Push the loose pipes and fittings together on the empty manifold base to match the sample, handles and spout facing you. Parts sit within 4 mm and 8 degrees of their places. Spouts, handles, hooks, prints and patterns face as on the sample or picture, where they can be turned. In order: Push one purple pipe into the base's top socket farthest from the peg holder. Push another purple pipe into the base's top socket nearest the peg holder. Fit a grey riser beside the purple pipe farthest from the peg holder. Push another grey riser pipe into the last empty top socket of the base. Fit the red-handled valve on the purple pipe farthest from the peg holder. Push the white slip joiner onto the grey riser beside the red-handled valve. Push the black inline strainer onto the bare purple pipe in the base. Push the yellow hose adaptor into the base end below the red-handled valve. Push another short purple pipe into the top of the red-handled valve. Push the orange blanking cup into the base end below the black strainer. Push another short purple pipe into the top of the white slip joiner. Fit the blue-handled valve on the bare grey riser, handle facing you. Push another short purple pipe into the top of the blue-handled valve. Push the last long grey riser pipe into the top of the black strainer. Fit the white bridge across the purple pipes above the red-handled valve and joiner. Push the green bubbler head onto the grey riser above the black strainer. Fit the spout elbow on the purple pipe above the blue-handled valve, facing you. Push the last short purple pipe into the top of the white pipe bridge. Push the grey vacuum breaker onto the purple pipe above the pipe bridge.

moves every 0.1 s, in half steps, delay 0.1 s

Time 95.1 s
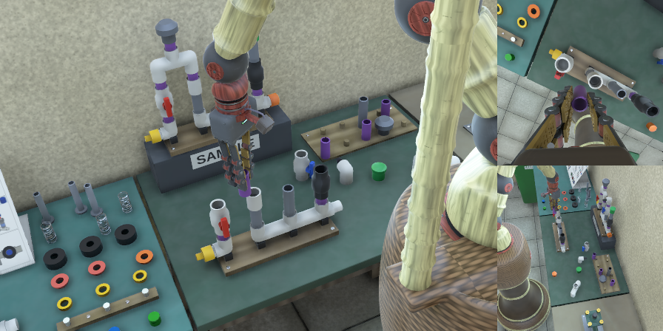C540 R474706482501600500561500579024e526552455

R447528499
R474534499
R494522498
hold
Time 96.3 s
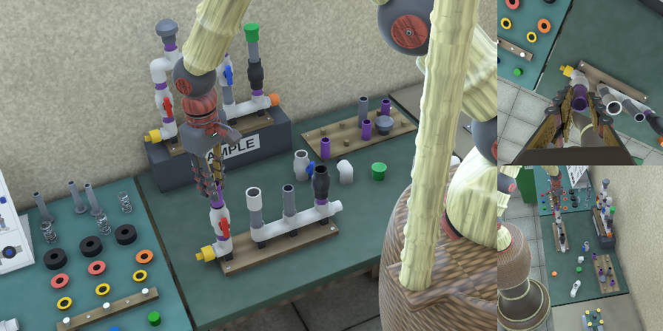C540 R464715483500600500561500579024e518560457

R507530497
R507536497
R508538496
R508532496
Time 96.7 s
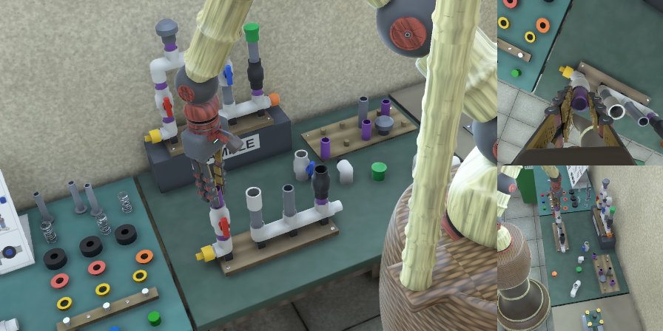C540 R464719483499600500561500579024e515562458

hold
hold
R507508497
R506500499500500500517
R506498499
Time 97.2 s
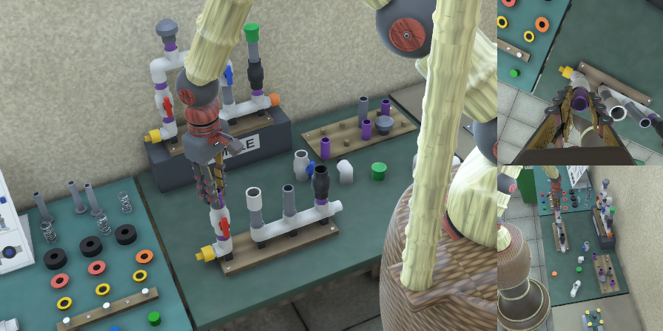C540 R464719483500600500561500579024e515562458

hold
hold
hold
hold
